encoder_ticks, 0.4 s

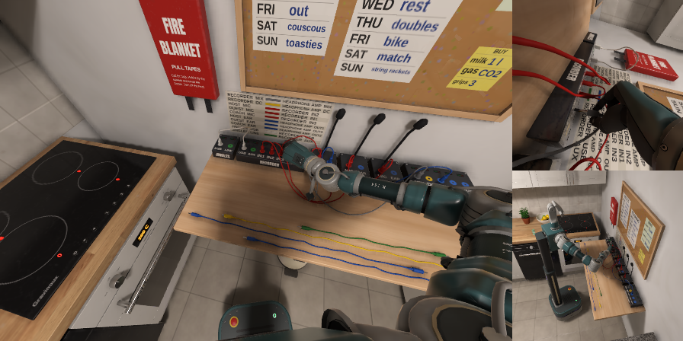R joints 56 62 -88 102 -49 -24 56, 631 -216 1014, 89 -24 -39, 32 93 18, 2, tips 13 34 125, 16 55 126, 7 46 62, -10 43 56, -22 42 50. Torso joints 822. Base. Head -7 52. Camera 128 -14 1537, 62 -7 -78, -12 -99 0
2682,2756,1045,3207,1485,1770,2684,2,13,34,125,16,55,126,7,46,62,-10,43,56,-22,42,50,822,0,0,2048,1969,2635

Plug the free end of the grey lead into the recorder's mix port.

2645,2746,1071,3189,1424,1769,2737,0,16,50,119,19,39,119,7,46,62,-10,43,56,-22,42,50,822,0,0,2048,1970,2635
